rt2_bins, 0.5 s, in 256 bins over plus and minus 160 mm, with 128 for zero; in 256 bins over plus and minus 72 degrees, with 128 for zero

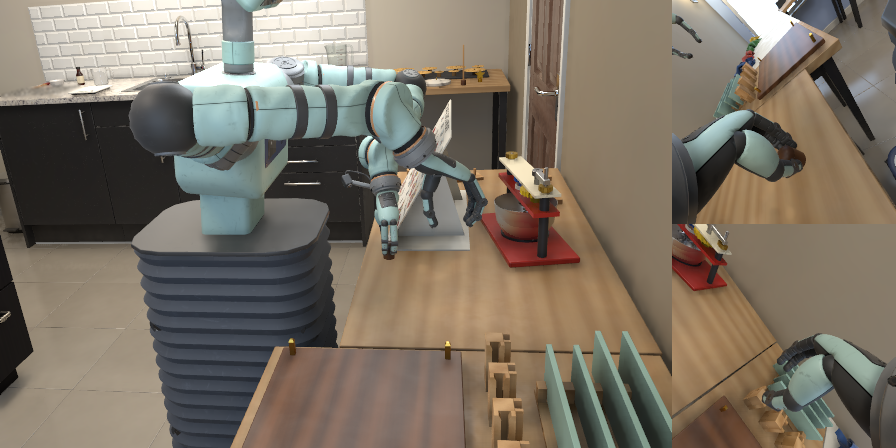R 450 -370 253, 0 0 -100, 98 20 0, 39, tips 12 13 104, 20 65 105, 5 66 105. L 323 -62 70, 0 0 -100, -29 96 0, 15, tips 13 -23 105, 21 -48 106, 5 -52 106. Base. Camera 438 -1272 605, -17 92 -36, 99 15 -7

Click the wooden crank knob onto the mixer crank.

0 128 128 128 128 128 128 130 128 128 128 128 128 128 128 128 128 192 144 190 128 128 143 253 128 128 128 128 128 128 128 128 128 128 128 128
